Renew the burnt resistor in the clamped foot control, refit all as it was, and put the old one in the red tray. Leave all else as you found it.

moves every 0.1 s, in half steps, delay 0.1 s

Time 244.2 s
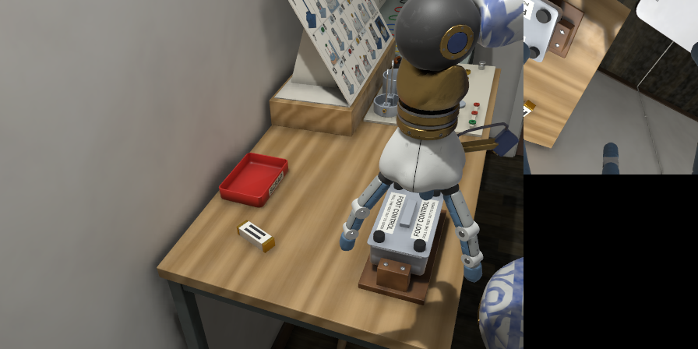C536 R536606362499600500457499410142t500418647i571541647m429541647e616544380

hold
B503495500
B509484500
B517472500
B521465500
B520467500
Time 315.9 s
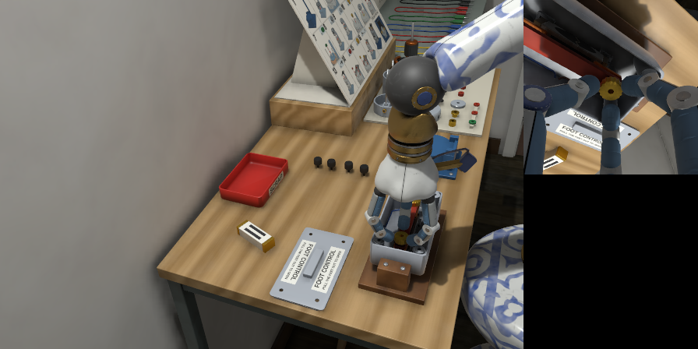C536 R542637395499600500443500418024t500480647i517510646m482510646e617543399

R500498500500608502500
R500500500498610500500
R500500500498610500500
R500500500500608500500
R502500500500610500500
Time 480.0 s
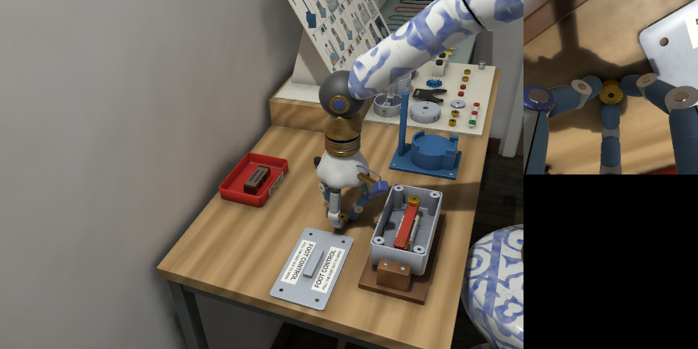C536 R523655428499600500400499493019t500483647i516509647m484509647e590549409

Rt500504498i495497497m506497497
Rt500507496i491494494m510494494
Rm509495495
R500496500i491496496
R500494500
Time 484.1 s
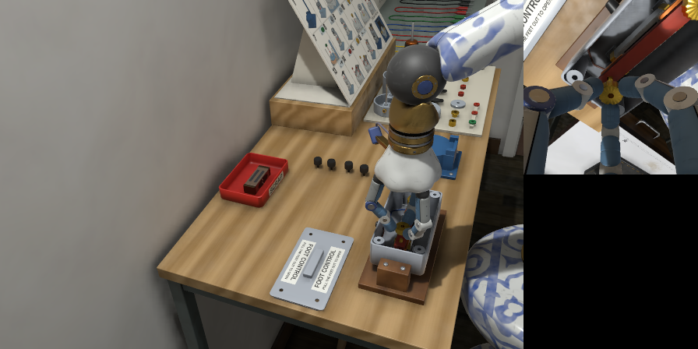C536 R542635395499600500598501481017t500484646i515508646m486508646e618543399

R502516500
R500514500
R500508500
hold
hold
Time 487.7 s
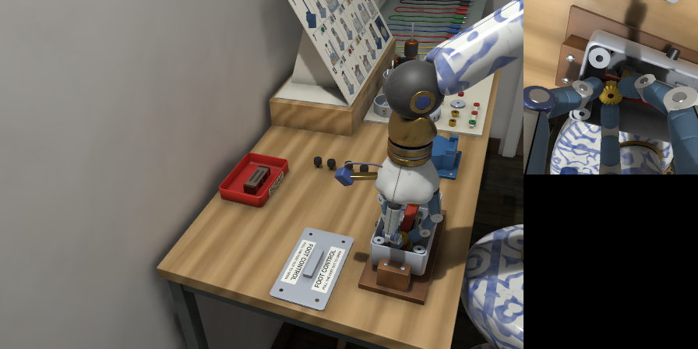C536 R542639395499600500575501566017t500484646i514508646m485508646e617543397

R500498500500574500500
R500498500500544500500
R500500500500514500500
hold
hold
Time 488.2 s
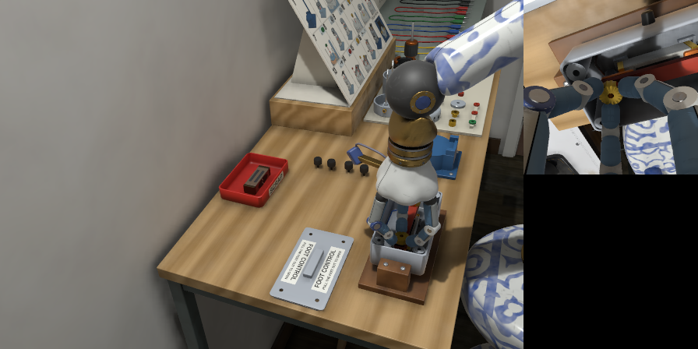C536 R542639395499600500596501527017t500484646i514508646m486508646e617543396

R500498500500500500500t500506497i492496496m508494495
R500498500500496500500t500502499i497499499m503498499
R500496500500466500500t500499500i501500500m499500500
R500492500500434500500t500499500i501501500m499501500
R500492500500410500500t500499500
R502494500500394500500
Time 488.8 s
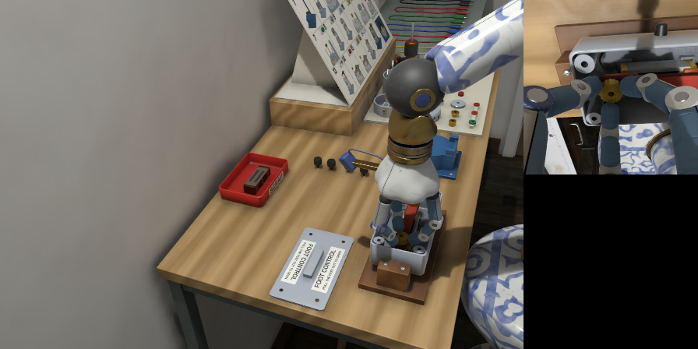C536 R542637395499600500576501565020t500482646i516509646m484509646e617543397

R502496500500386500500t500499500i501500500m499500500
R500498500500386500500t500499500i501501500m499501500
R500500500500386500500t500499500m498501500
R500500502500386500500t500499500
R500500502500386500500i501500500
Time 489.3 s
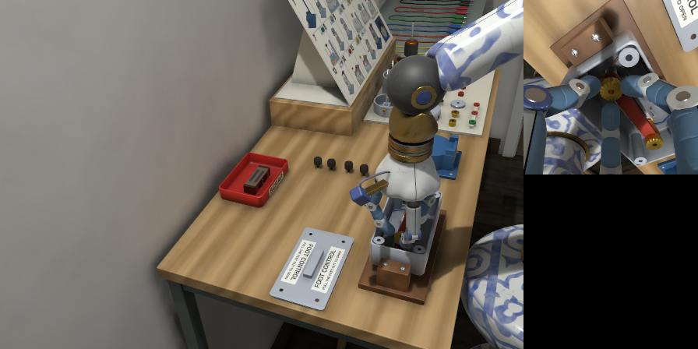C536 R542637395499600500477500597023t500481646i517510646m483510646e618543397

R500500500500386500500
R500500500500384500500
R500500500500384500500
R500500500500386500500
R500498500500388500500
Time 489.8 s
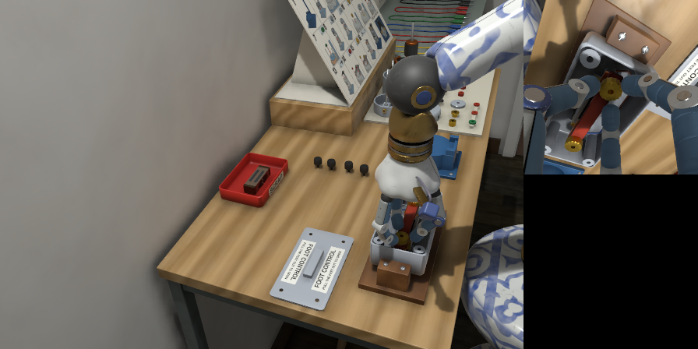C536 R542637395499600499403499525024t500480646i517510646m483510646e618543398

R500498500500386500500
R500500500500386500500
R500500500500386500500
R500500500500386500500
R500500500500386500500
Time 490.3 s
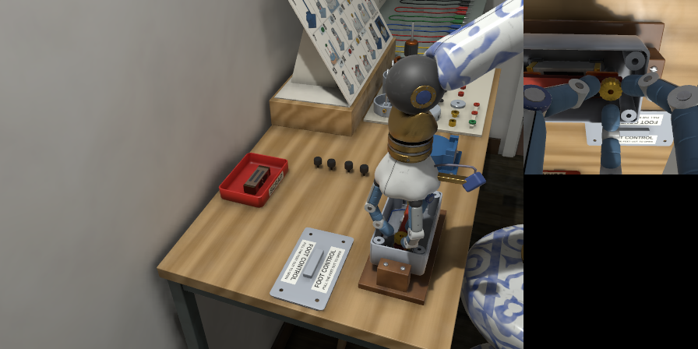C536 R542637395499600499433499426024t500480646i517510646m482510646e617543398

R500500500500386500500
R500500500500386500500
R500500500500386500500
R500498500500386502500
R500498500500388502500
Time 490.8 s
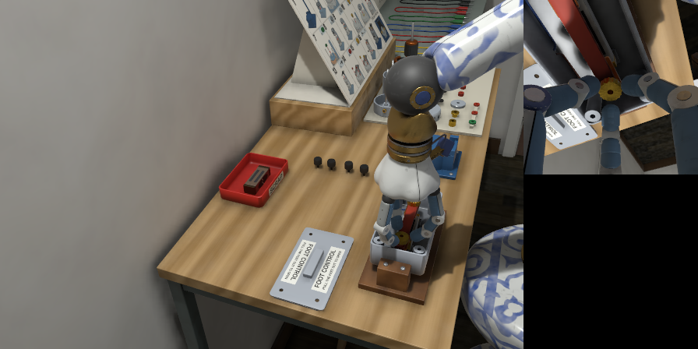C536 R542637395499600499534500406024t500480646i517510646m482510646e617543399

R500502500500386500500
R500504500500388500500
R500506500500400500500
R502506500500418500500
R500504500500452500500
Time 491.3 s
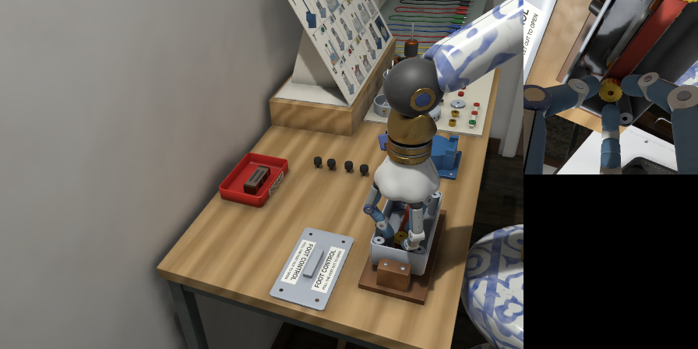C536 R542638395500600499597500475024t500480646i517510646m482510646e617543399

hold
R500500500m500500501
hold
Rt500502501i498500501m501500501
Rt500504500i497498500m504498500
Rt500505500i496498500m505498500
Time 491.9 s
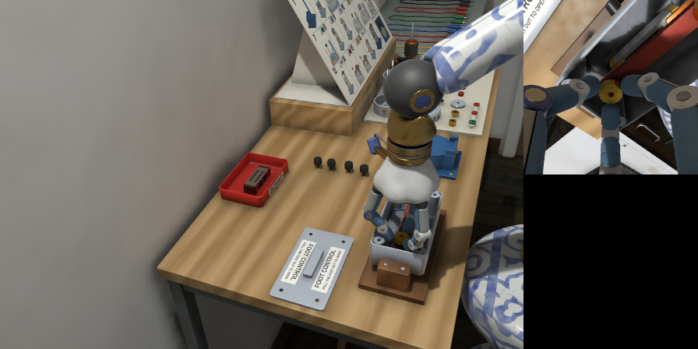C536 R542638395500600499598500481021t500482647i516509647m484509647e616543399

Rt500501499i499499499m502499499
R502500500500506502500t500506497i493496496m507496496
R502500502500532500500t500511495i487493493m512493493
R500500502500560500500t500513493i484491491m515491491
R500500500500584500500i486492492
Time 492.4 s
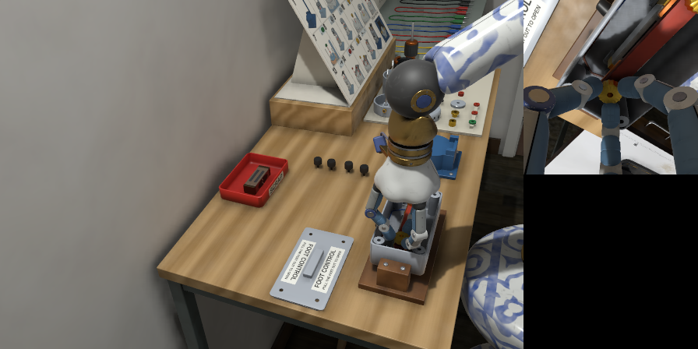C536 R542638395499600499591500459016t500484646i514508646m486508646e617543399

R500498500500600500500t500512494
R500498500500606500500
R500500500500606500500
R500500500500606498500
R500498500500606498500
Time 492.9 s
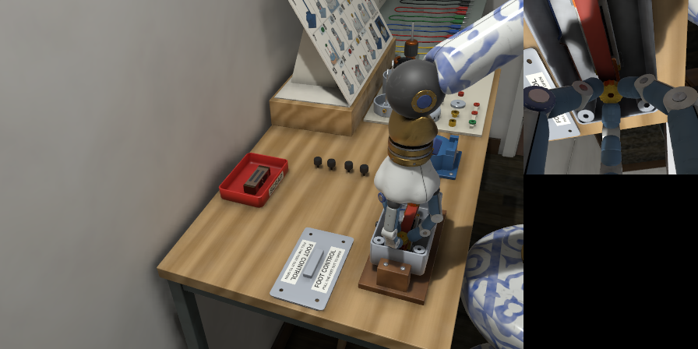C536 R542638395499600500516500401016t500484646i514508645m486508646e617543399

R502498500500608500500
R502500500500606500500
R500500500500606500500
R500500500500604500500
R500500500500606500500
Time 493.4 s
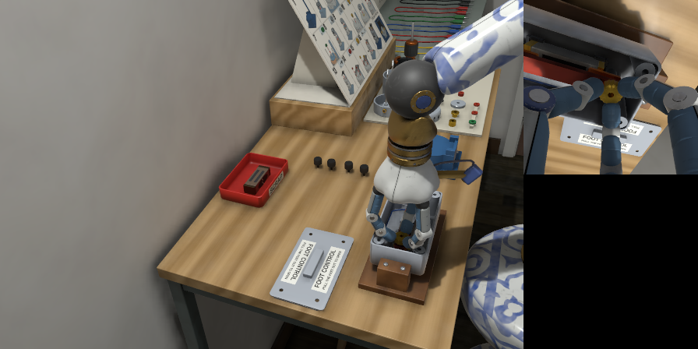C536 R542638395499600500425499434016t500484646i514508645m486508646e617543399

R500500500500606500500i485493493m513490492
R500498500500606500500
R500498500500606500500
R500500500500606500500
R500500500500606500500
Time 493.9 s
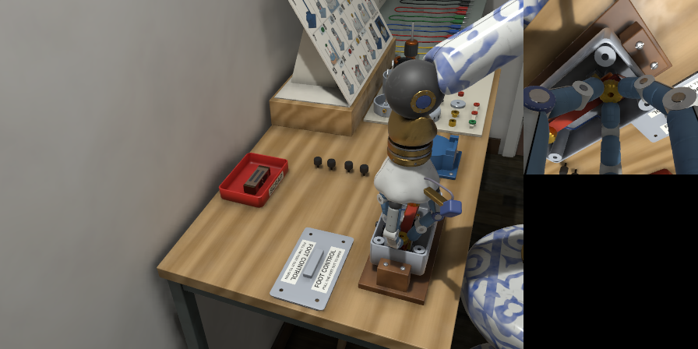C536 R542638395499600500404499529016t500484646i514508646m486508646e617543398

R500500500500606500500
R500500500500606500500
R502500500500606500500
R502500500500608500500
R500500500500606500500
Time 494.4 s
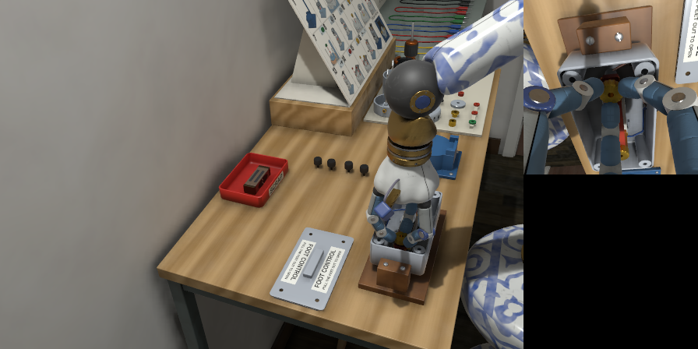C536 R542638395500600500474500597016t500484646i514508646m486508646e617543398

R500500500500606500500
R500498500500606500500
R500498500500606500500
R500500500500606500500t500511495i486492492
R502500500500602500500
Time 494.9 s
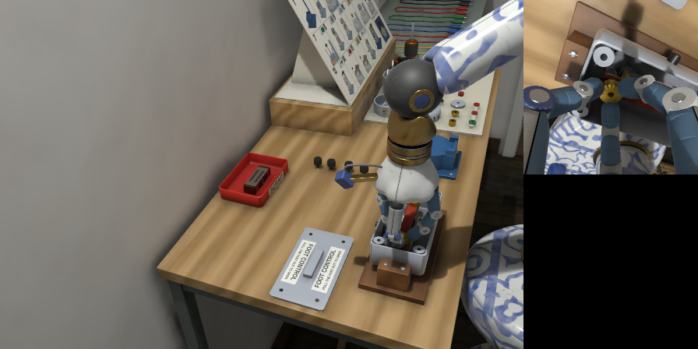C536 R542638395500600499568501574016t500484646i514508646m486508646e617543398

R502500500500592500500
R500500500500576500500
R500500500500546500500
hold
hold
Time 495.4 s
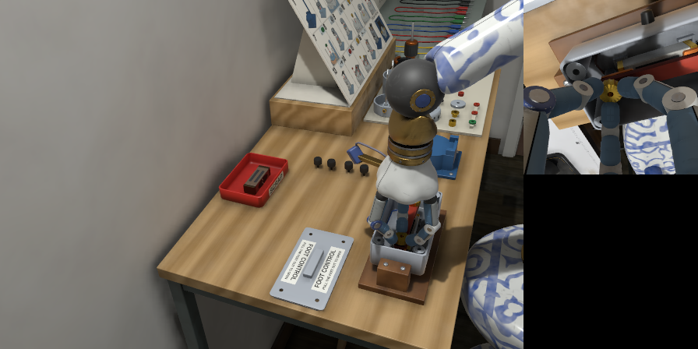C536 R542638395499600499597501526016t500484646i514508646m486508646e617543397

hold
Rt500506497i493496496m507495496
R500500500500494500500t500499500i499500500m501500500
R500498500500466500500i501500500m499500500
R500496500500434500500t500499500i501501500m499501500
R500494500500408500500t500499500
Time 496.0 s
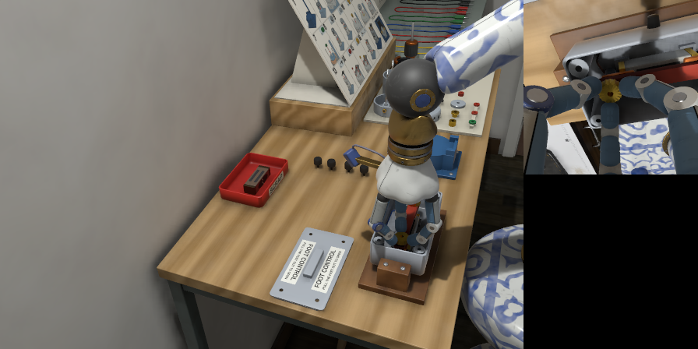C536 R542638395499600499586501551020t500482646i515509647m484508646e617543397

R500494500500394500500
R500496500500388500500i501500500m499501500
R500498500500386500500
R500500502500388502500t500499500i502501500m498501500
R500500502500386502500
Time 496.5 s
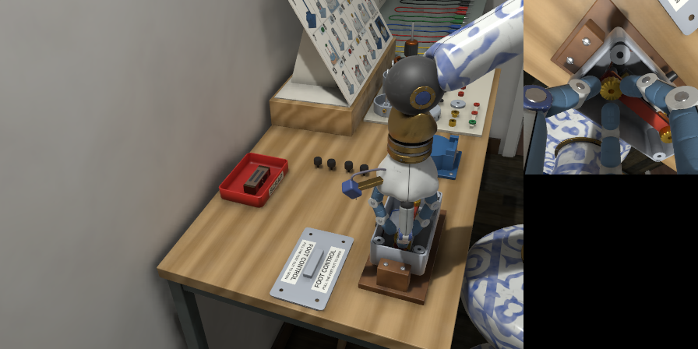C536 R542637395499600499499501600022t500481646i516509646m484509646e617543398

R500500500500386500500
R500500500500386500500
R500500500500384500500
R500500500500386500500
R500500500500388500500
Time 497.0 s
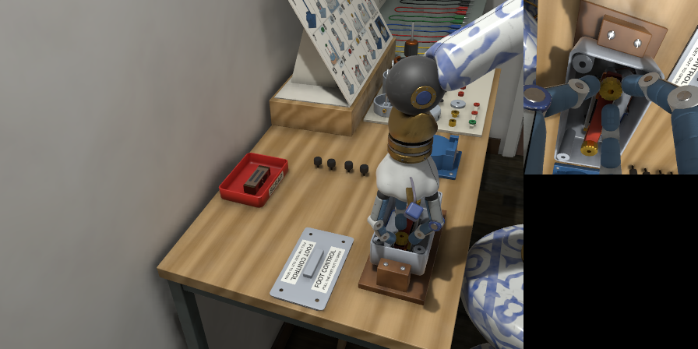C536 R542637395499600499411500545024t500480646i518510646m483510646e617543398

R500500500500386500500
R500498500500384500500
R500498500500386500500
R500500500500386500500
R500500500500386500500
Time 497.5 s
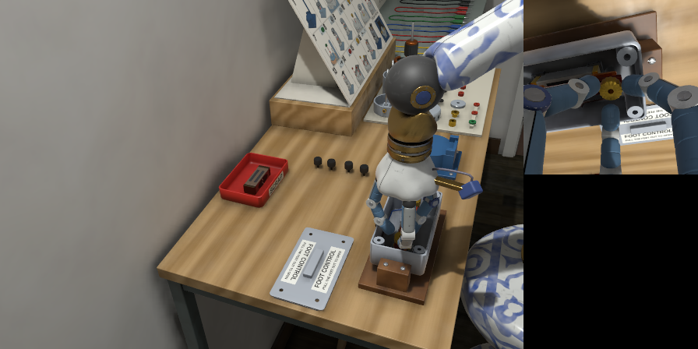C536 R542637395499600499418499442024t500480646i518510646m483510646e617543399

R500500500500386500500
R500500500500386500500
R500500500500386500500
R500500500500386502500
R502500500500386502500
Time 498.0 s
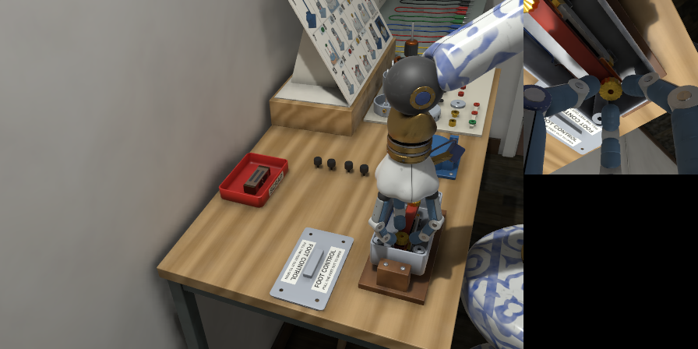C536 R542637395499600499513499401024t500480646i518510646m483510646e617543399

R502500500500384500500
R500500500500386500500
R500502500500390500500
R500506500500400500500
R500508500500418502500
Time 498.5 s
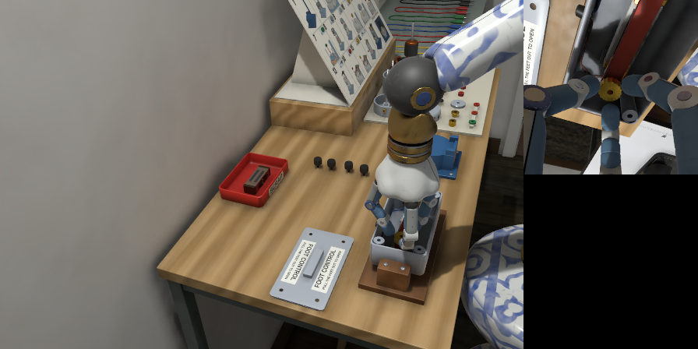C536 R542638395500600499592500461024t500480646i518510646m483510646e617543400

R500504500500452502500
hold
Rm500501501
hold
Rt500502500i498499500m501500501
Rt500504500i496498500m504498500
Rt500504500m504498500
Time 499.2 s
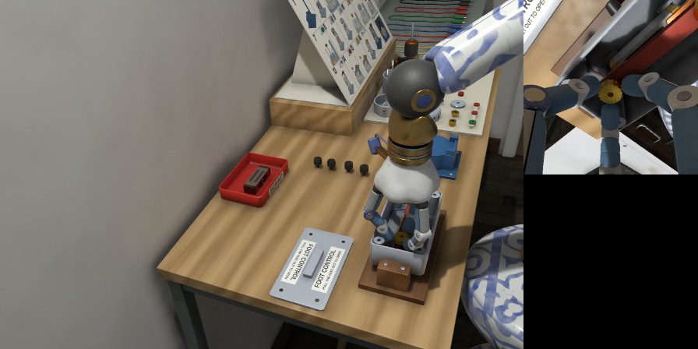C536 R542638395499600499598501482022t500481646i517510646m483509647e617543400

Rt500499500i496498500m504498500
R500500500500504500500t500504498i495497497m506497497
R500500500500530500500t500509496i489494494m512494493
R500500500500562500500t500514494i485491491m516491490
R500500500500586498500
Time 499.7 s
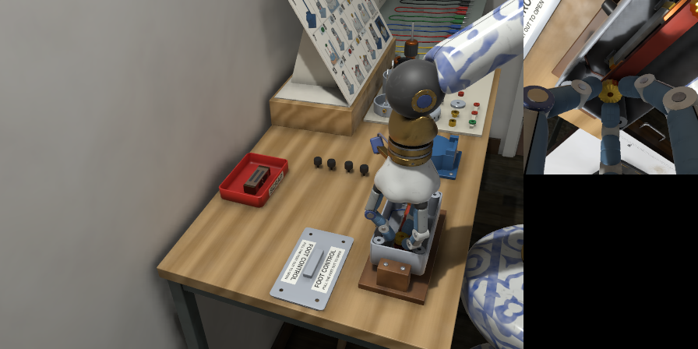C536 R542638395499600499594501466017t500483646i515508646m486508646e617543400

R500500502500600498500t500512494
R500500502500604500500i485493491
R502500500500604500500m514490491
R502500500500606500500
R500502500500608500500
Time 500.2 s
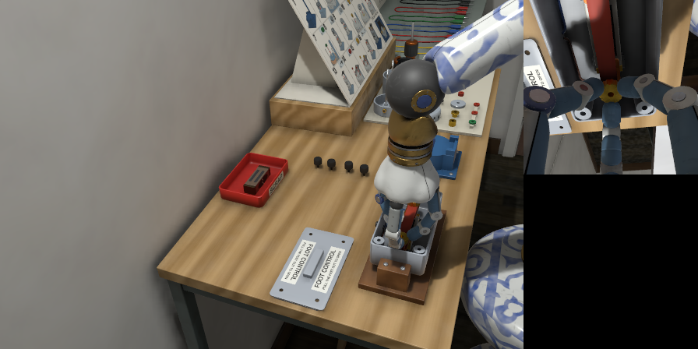C536 R542638395499600499526500403016t500484646i514507645m487508646e617543399

R500500500500606498500
R500500500498606498500
R500502500500606500500
R500500500500606500500
R500500500500606500500
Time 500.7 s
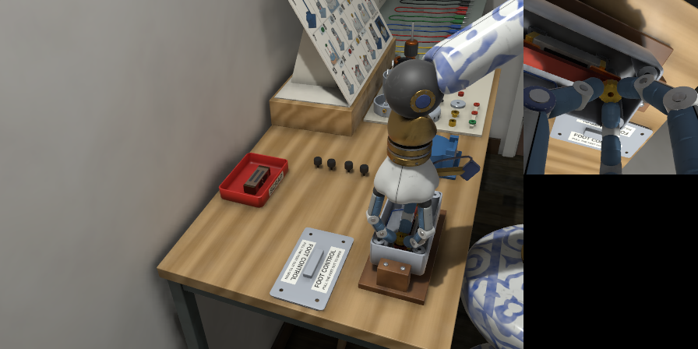C536 R542638395499600500432499427015t500484646i514507645m486508646e617543399

R500502500500606500500i486493493m514489492
R500502500500606500500
R500502500500606500500t500509496i490496496m510491494
R502502500500606500500
R502502500498606500500
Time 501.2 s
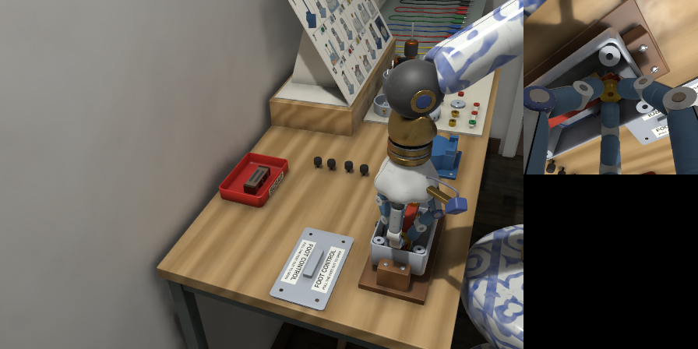C536 R542638395499600500402499519016t500484646i513508645m486507646e617543399

R500502500498604500500
R500502500500604500500i489494494m512491492
R500502500500606500500t500510495i488493494m513491492
R500502500500606500500t500511494i487492493m514490491
R500500500500606498500
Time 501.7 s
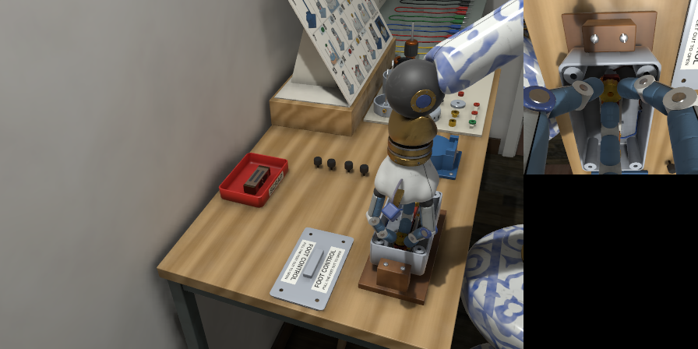C536 R542638395499600499464500593015t500484646i513508645m486507646e617543398

R500500500500606498500
R500502500500606500500t500508497i490495495m510493494
R500506498500606500500t500503499i493496496m509497496
R500506498500606500500t500504498i492496495m510496495
R500506500500602500500t500504498i491495494m511495494
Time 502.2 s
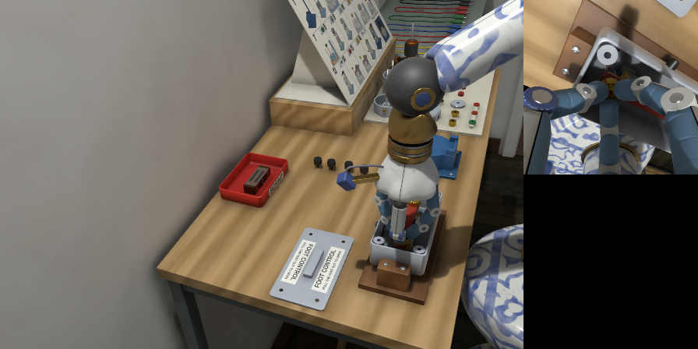C536 R542638395499600499560501580009t500489643i511506644m488505644e617543398

R500506500500592500500t500505498i489494494m512494494
R500506500500574500500t500506497m513494493
R500506500500544498500
hold
hold
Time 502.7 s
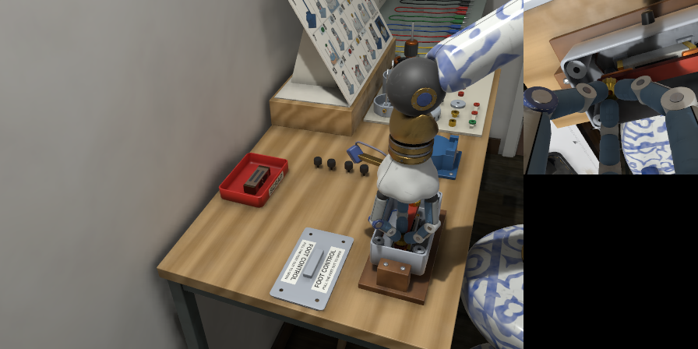C536 R542638395499600499596501526009t500489643i511506644m488505644e617543397

hold
R500500500500500500500
hold
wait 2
R500504500500498500500t500505498m512495494
R498506500500492500500t500501500i495497497m506498497
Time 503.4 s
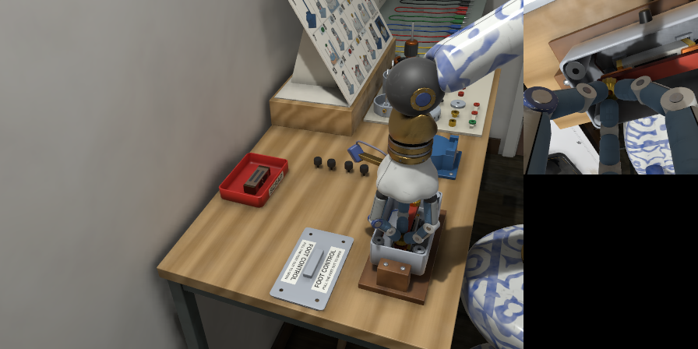C536 R542638395499600500597501526008t500489643i511506644m488505645e617543397

R498504500500464500500t500494502i502502501m498503501
R500502500500434500500t500491503i506504502m494505502
R500500500500408500500t500490503i507504502m494506502
R500498500500392500500t500491503i507504502m494505502
R500496500500386500500t500497501i504502501m498502501
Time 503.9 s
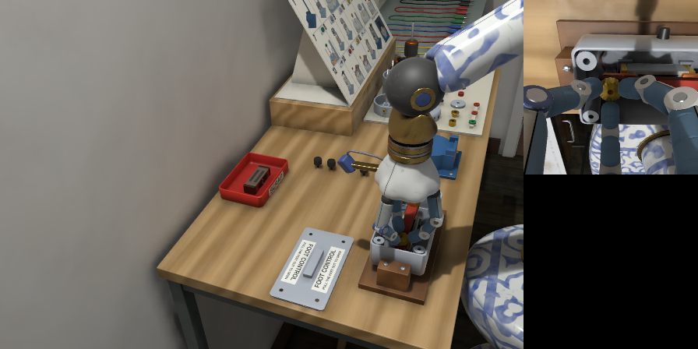C536 R542638395500600500568501573023t500480646i516510646m483510646e617543398

R500498500500386502500t500500501i501500500
R500500500500386502500t500502500m501499500
R500500502500386500500i499499500
R500500502500386500500
R500500500500386500500
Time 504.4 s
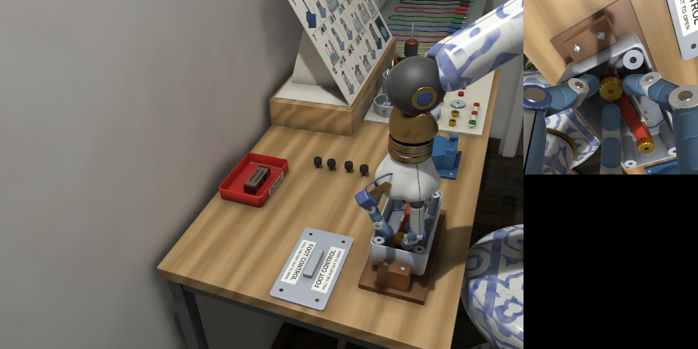C536 R542637395499600500466500594025t500480647i518510646m483510647e617543398

R500500500500386500500
R500500500500386500500
R500500500500386500500
R500498500500386500500
R500500500500388500500
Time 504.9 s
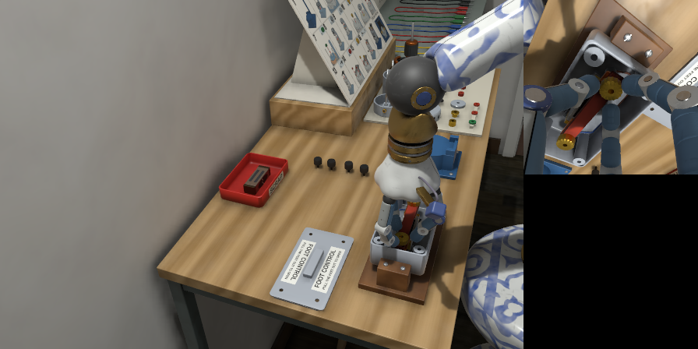C536 R542637395499600499401499514024t500480647i518510647m483510647e617543399

R500500500500388500500
R500500500500386500500
R500500500500386500500
R500500500500386500500
R500500500500386500500
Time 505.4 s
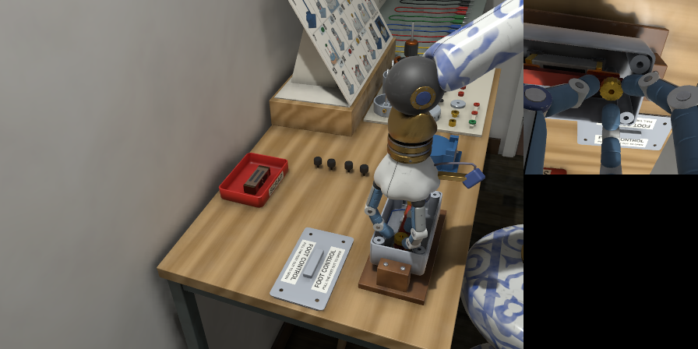C536 R542637395499600499442499419024t500480647i518510647m483510647e617543399

R500500500500386500500
R500500500500386502500
R500498500500388502500
R500498500500386500500
R500502500500386500500
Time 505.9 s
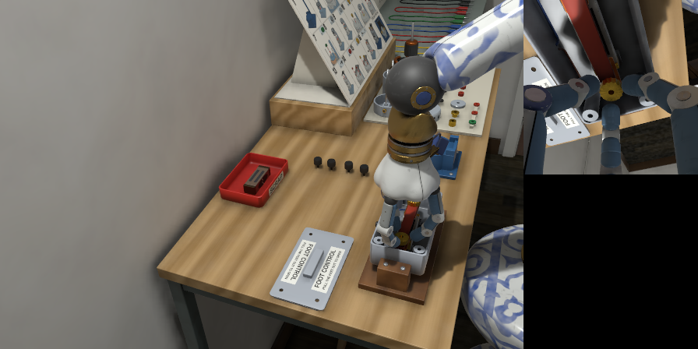C536 R542637395499600499545500410024t500480647i518510647m483510647e617543400

R500504500500388502500
R500506500500400502500
R500506500500420500500
R500504500500454500500
hold
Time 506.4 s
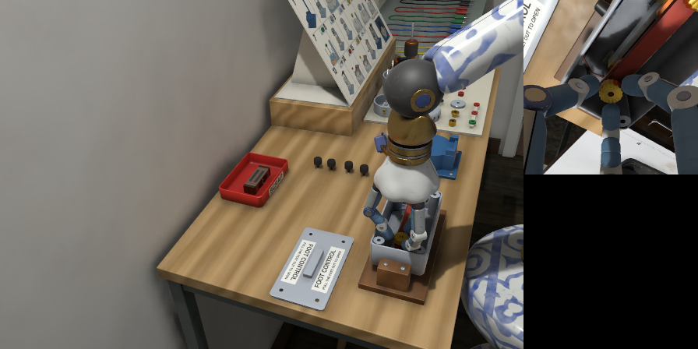C536 R542639395500600499598500479024t500480647i518510647m483509647e616543400

R502500500502498500500
Rm499502500
R500500500500500500500
hold
Rt500504500i498499500m501500501
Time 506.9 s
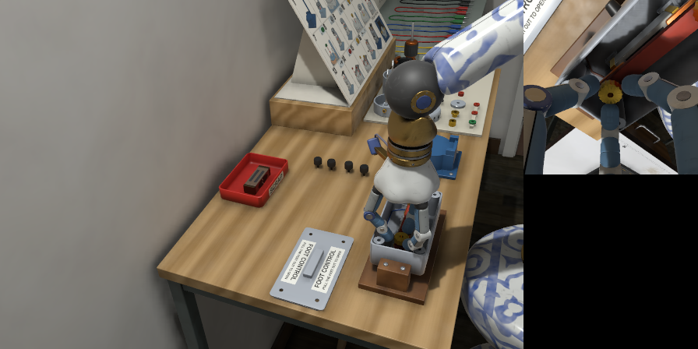C536 R542639395499600499598500482024t500480647i518510647m483509646e616543400

Rt500506500i496498500m503499501
Ri496498500
Rt500502499i499500499m501500499
R502502500500506500500t500506497i494496497m507496496
R502502500500532500500t500511494i488493493m513492492
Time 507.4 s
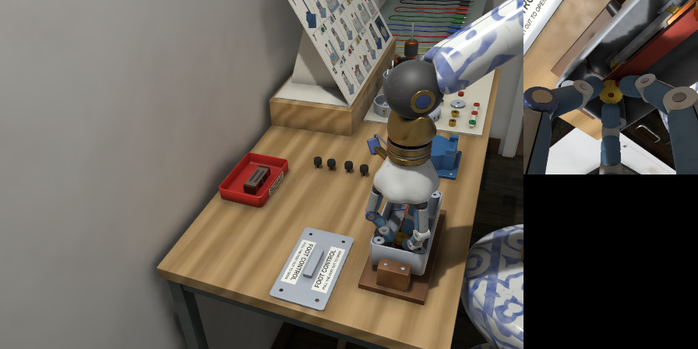C536 R542639395499600499598500481019t500483647i515509647m484509647e616543400

R500500500500560500500t500514493i484491491m516490491
R500500500500584500500
R500498500500600500500i485492492
R500498500500604500500m514491492
R500500500500606500500
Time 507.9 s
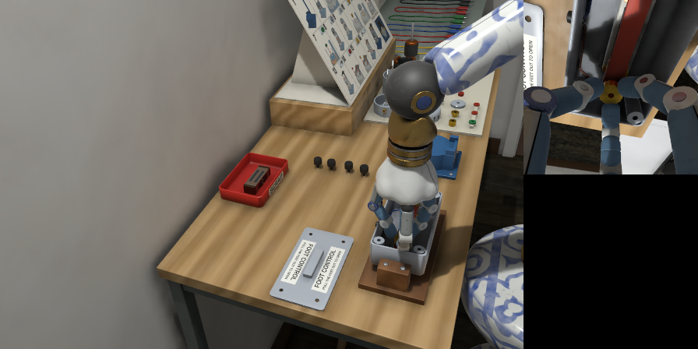C536 R542639395499600499562500421016t500484646i514508646m486508646e617543400

R500500500500606498500
R500498500498606498500
R500500500500606500500
R500500500500606500500
R500498500500606500500
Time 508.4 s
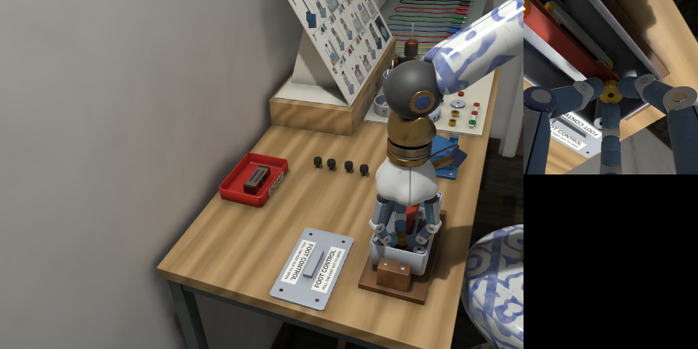C536 R542639395499600500466499406016t500484646i514508646m486508646e617543399

R500500500500606500500
R500500500500606500500
R500498500498608500500
R500498500498604500500i485493492m513490492
R500500500500606498500
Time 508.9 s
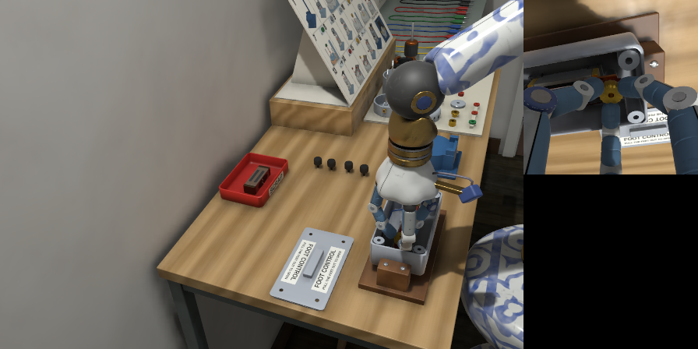C536 R542639395499600499402499479016t500484646i514508646m486508646e617543399

R500500500500608498500
R500500500500606500500
R500498500500606500500
R500498500500606500500
R500500500500604500500
